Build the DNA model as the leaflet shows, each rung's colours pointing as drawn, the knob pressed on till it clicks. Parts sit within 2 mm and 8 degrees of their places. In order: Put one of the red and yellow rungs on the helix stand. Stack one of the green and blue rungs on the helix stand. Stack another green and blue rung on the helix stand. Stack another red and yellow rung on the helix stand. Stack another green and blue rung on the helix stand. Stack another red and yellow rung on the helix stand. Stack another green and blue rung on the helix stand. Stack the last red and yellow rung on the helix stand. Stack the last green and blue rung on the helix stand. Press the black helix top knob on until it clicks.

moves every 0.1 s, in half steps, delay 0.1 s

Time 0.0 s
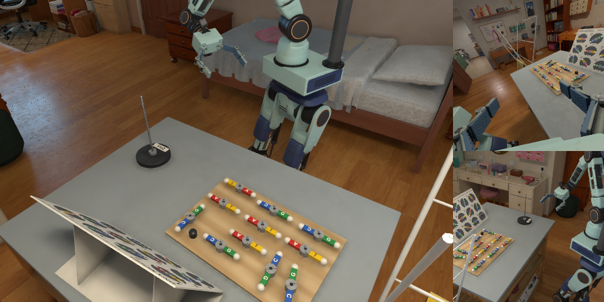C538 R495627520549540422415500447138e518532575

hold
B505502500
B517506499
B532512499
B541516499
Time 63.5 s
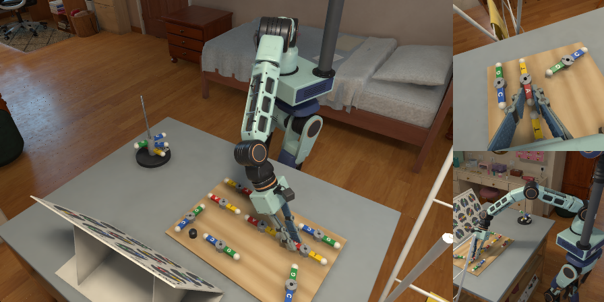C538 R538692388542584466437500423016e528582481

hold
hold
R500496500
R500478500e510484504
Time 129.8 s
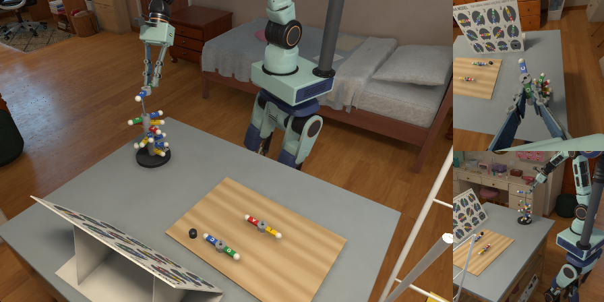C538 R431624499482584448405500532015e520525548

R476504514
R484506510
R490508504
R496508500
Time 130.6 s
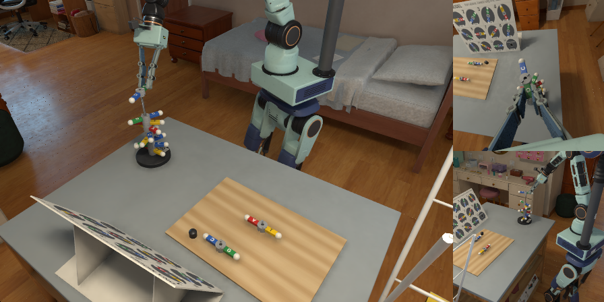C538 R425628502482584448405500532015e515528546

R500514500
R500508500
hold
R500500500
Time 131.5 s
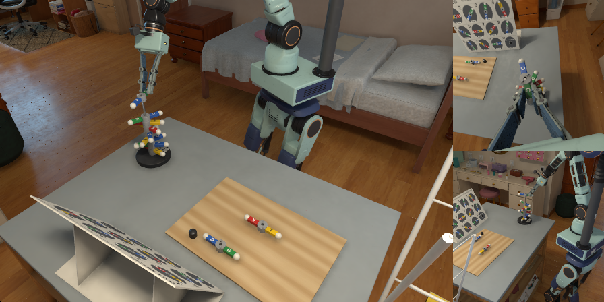C538 R425633502482584448405500532015e513529545

R500540500e482514484
R500538498
R500534498
R500528498
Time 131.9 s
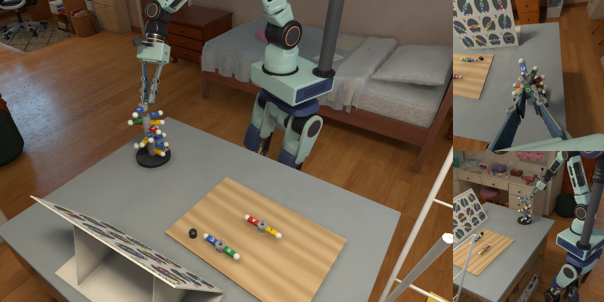C538 R425643502483584448405500532015e508532542

R500524498
R500518498
R500512498
R500506498
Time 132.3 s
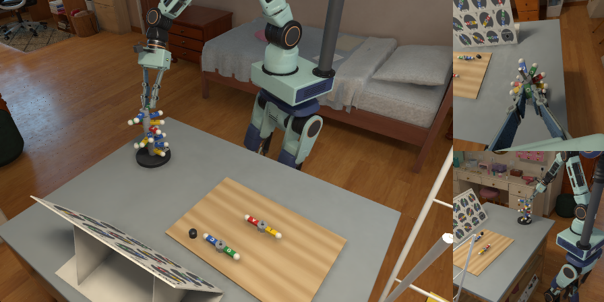C538 R426647502482584448405500532015e506533542

R500504498
hold
hold
R500502498500498500521
hold
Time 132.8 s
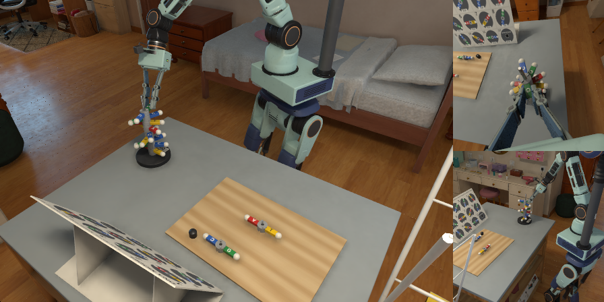C538 R426647502483584448405500532017e506533542

hold
hold
hold
hold
R500490504
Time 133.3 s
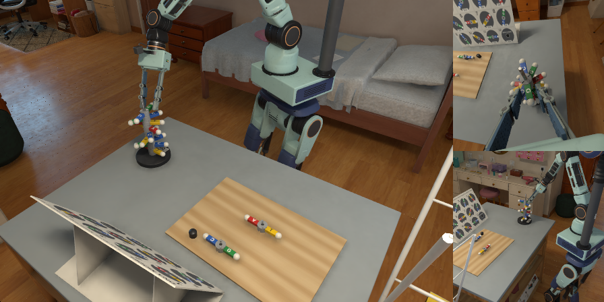C538 R426648501483584448405500531036e506533542

R502472508
R514456504500502500500
R532450493
R556462479500502500500
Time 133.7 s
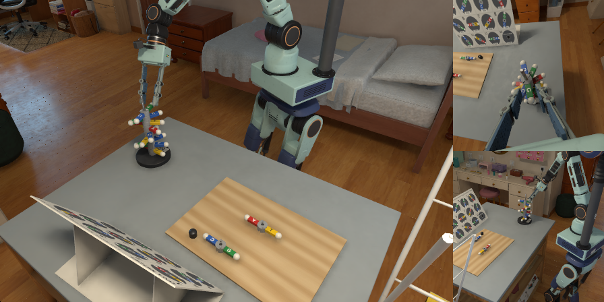C538 R428641502482584448405500532036e512529544

R575482464500504500500
R589498452500504498500
R591504448500504498500
R589510446500506500540
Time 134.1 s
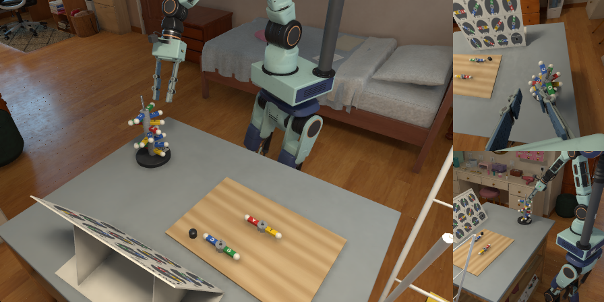C538 R445637494481584449406500535036e526523548

R589512448500506500540
R589514446500506498540
R585518444500506498540
R581522440500508500540
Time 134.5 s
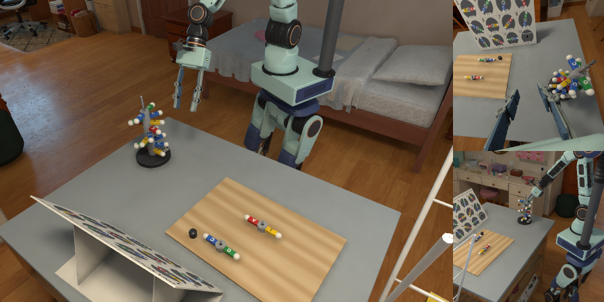C538 R465640483478584450408500540062e535521551

R581524438500510500540
R577526438500510498540
R575528434500508498540
R571530431500508500527
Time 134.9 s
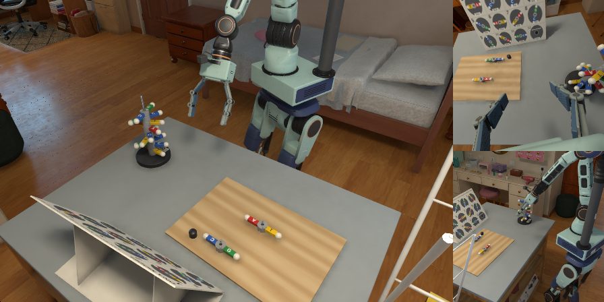C538 R480645471475584452411500546111e537521549

R569534429500510500500
R567534429500510500500
R563536427500510500500
R560538423498508500500
